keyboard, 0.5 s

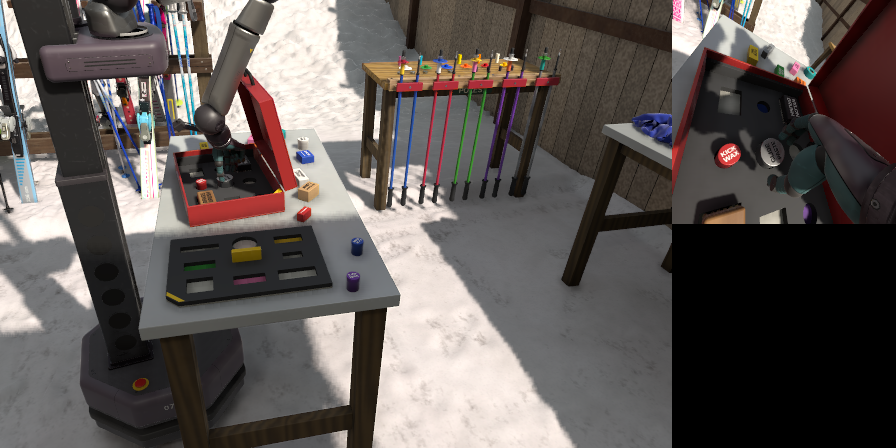R -306 629 1294, -2 100 1, 18 -1 98, 56, tips 15 11 124, 24 82 126, 6 82 125, -10 41 62, -22 40 56. Base. Camera 1471, 1 52 85, 100 -3 0

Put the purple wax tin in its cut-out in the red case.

> d55 r24 s98 e14 l2 x1 index 0 -1 0 ring 0 0 2 little 0 -1 3
